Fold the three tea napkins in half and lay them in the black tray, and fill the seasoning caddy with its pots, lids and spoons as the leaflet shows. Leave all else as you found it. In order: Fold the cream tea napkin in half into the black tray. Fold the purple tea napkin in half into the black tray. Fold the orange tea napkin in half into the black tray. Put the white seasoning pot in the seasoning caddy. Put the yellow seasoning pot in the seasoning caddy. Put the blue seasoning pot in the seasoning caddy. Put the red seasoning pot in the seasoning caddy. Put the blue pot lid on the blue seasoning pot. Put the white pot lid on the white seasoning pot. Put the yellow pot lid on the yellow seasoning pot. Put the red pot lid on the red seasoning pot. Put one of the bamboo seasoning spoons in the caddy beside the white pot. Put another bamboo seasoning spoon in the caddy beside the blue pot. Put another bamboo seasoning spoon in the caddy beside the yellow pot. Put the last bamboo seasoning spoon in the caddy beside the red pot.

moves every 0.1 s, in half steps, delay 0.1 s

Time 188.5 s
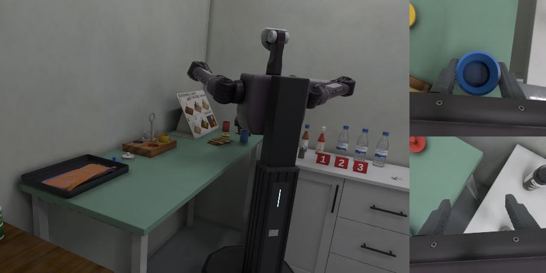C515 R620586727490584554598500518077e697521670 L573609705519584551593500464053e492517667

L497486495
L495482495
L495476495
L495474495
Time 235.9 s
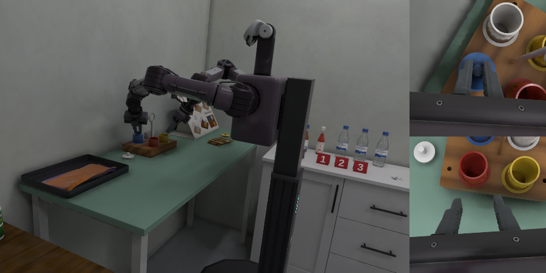C515 R464591617447584512522500598044e530512672 L423600632501584555600500499014e461523529

L502506499
hold
hold
L502498499
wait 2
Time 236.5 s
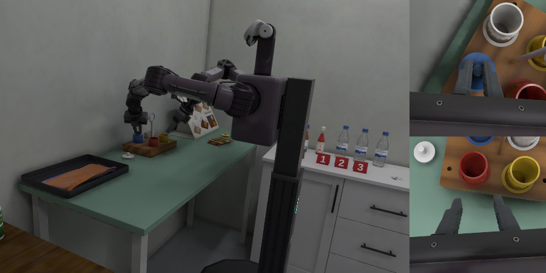C515 R464592617447584512522500598044e530512672 L423600632501584555600500499014e461523529

hold
L502500499500500500516
hold
hold
hold
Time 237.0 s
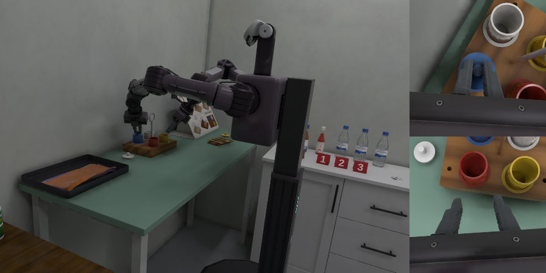C515 R464591617447584512522500598044e530512672 L423600632501584555600500499014e461523530

hold
hold
L504496498
hold
